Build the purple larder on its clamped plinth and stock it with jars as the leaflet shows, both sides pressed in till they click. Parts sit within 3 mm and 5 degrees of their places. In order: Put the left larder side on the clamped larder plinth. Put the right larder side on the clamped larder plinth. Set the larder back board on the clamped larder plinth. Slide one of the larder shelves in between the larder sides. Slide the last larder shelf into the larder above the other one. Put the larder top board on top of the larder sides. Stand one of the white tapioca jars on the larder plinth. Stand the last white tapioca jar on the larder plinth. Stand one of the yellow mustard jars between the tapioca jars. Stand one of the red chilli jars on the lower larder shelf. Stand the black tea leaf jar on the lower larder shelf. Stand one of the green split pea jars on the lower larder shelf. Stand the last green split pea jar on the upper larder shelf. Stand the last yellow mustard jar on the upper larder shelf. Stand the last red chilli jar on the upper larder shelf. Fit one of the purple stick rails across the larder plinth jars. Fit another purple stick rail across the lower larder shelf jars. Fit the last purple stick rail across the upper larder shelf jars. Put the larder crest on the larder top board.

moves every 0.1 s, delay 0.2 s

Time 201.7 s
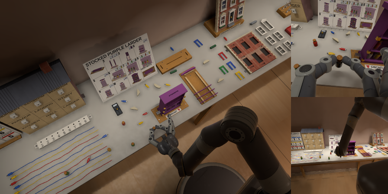C568 R520797324455547576585496552011t500482676i530605671m500516678r470606670e582674296

R545495538501504499500
R540495540
R533495538500501500500
R524496530
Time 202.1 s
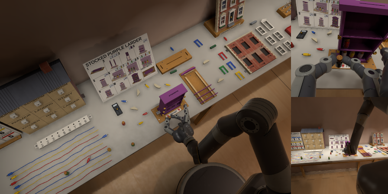C568 R544795342461547579588495547011t500482676i530605671m500516678r470606670e598668302

R514497520
R506498509
R502499503
hold
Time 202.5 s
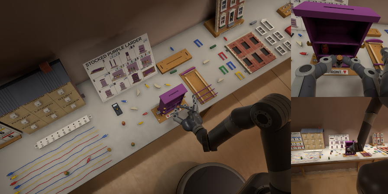C568 R553794353461547579588495546011t500482676i530605671m500516678r470606670e605666303

hold
hold
hold
R496500505
R493501511
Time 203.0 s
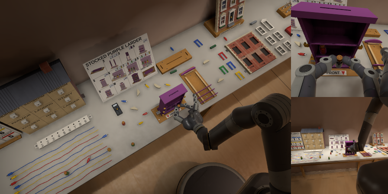C568 R554794354461547579589495546011t500482676i530605671m500516678r470606670e606666303

R491501514
R491501514499500500500
R493502511
R496502507
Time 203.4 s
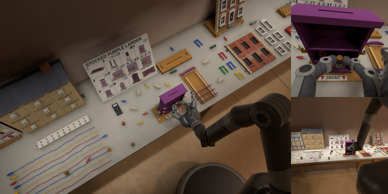C568 R551794359461547579589495546011t500482676i530605671m500516678r470606670e605667304

R498501503
hold
hold
R500500500t500503499m500496499
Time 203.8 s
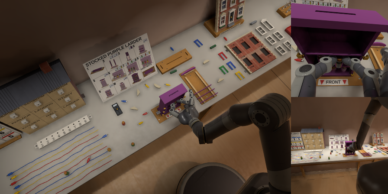C568 R549795361461547579589496546011t500482676i530605671m500516678r470606670e604668304

R500501500t500501500m500499500
Rt500499500m500501500
R501500499t500498500m500502500
R502500498t500496500m500503500
R502500496
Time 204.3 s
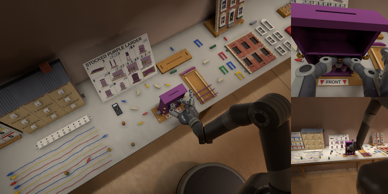C568 R549795361461547579589496546013t500481676i530605671m500517678r470606670e604668304

R504500493i500505497r500504497
R507500489i500512492r500511493
R507500489i500515490r500513491
R506500491i500513490r500511492
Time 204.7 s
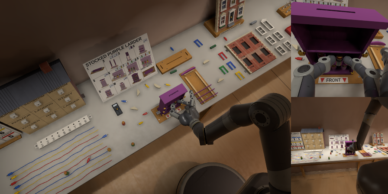C568 R551795359461547579589496546019t500478676i530607670m500520678r470607669e605667304

R503500494i500508493r500509493
Ri500505496
Rr500504496
Ri500502498
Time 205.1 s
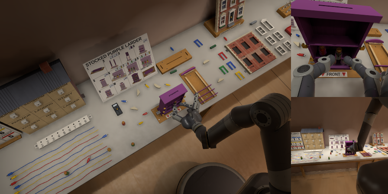C568 R553795355461547579589496546019t500478676i530622659m500520678r470622659e605667304

Rr500501499
hold
Rt500506500m500494500
hold
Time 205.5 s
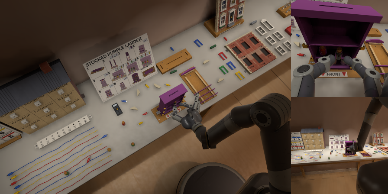C568 R553795355461547579589496546019t500478676i530624657m500520678r470625657e605667304

hold
Rt500503499i500500501m500497499
Rt500505498i500496504m500493497r500495505
Rt500502499i500500501m500497499r500500501
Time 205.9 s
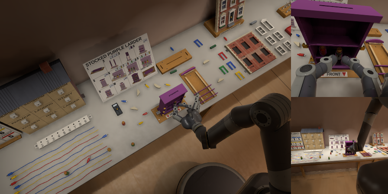C568 R552795355461547579589496546008t500483676i530625657m500515678r470624657e605667304

R499501500501502500500t500504499i500495504m500495498r500495504
R498502500502506500500i500495504r500496504
R496504500502509500500i500494505r500494505
R495504501503511500500t500498501i500509492m500504502r500505496
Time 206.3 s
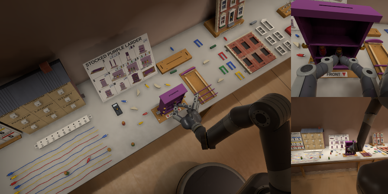C568 R552795355463547580590495544001t500486675i530620661m500510676r470620661e604667304

R495504501503512501500m500504502r500507494
R495504500503512501500i500510491
R495505500503512500500i500504496
R495504501503512500500i500502498e480516499
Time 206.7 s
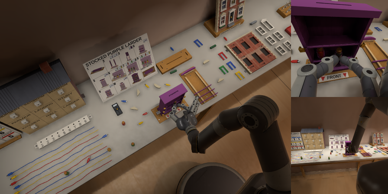C568 R550797356478543588596495526004t500485675i530623658m500513678r470623658e594674304

R495504501503512500500i500503497r500501499e481516499
R495504500503511500500i500504496
R496503502503509500500
R499502507
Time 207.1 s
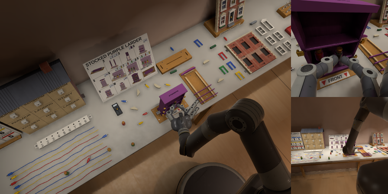C568 R549799356494539592599494509005t500485676i530622659m500513678r470624658e586680303

R503501511i500503497
R506500512
R507500511i500503497
R506500511i500503497
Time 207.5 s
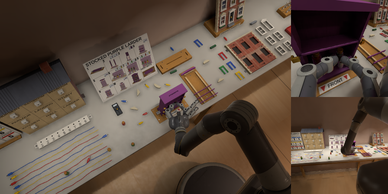C568 R549800360498537593600494505005t500485676i530622660m500513678r470623658e585682304

R505500508
hold
R501499497i500503497
R502499491
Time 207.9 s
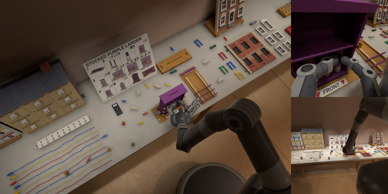C568 R552800364498537593600494505005t500485676i530621661m500513678r470623658e587681305

R506499484500498500500e502498499
R511499480500493501500i500503497
R513498480500491501500
R511498484500493500500i500503497r500502498
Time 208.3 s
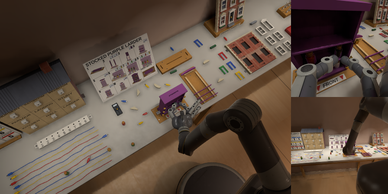C568 R553800358495537593600494508005t500485676i530620661m500513678r470623658e587681304

R507500490501496500500i500503497
R502500496501498500500i500503497
Ri500503497
hold
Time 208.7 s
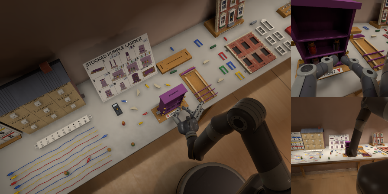C568 R557799352486537592598495517005t500485676i530618663m500513678r470623659e590678304

hold
R494501494499499500500t500491500m500509500
R485502485499498500500t500488500i500506495m500512500
R474502474499497499500
R465503465498495499500e479505489
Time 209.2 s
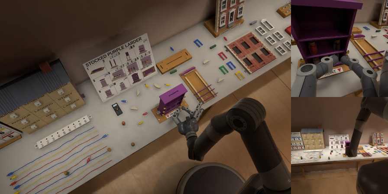C568 R556799351485537592598494518007t500484676i530616665m500514678r470623659e589678304

R460504460498495500500i500505496e477506488
R458504458498494500500i500505496e474508484
R456504457498494499500i500505496e474507482
R456503457498494499500i500504496e475508482
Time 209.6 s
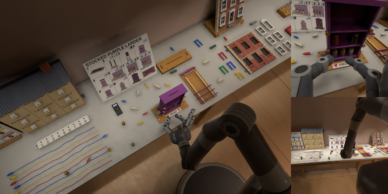C568 R541800337480540590597494525028t500474676i530619662m500525678r470623659e580680299

R457504457498494500500i500503497e477508483
R457504457498494500500e477509481
R457504457498494500500e478509481
R457504457498494499500e480509482
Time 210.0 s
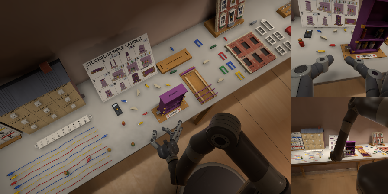C568 R521802318472542586594494534028t500473676i530623658m500525678r470623659e569684292

R460503460497494499500e482511482
R464503464497494500500e485509484
R473502473498495500500e489507488
R483502482499497500500e493506493
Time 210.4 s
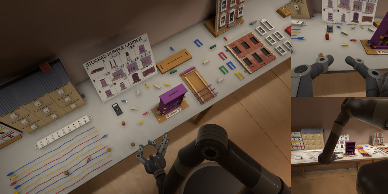C568 R502804300465545582591494541028t500473676i530624657m500525678r470623659e559689283

R492500492
hold
hold
hold
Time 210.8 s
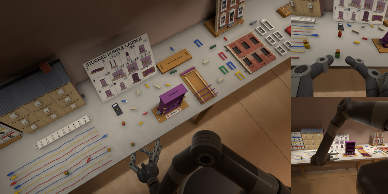C568 R493805291462547580589495545028t500473676i530624657m500525678r470623659e555691279

R498504504
R495509508
R493513512
R491516515
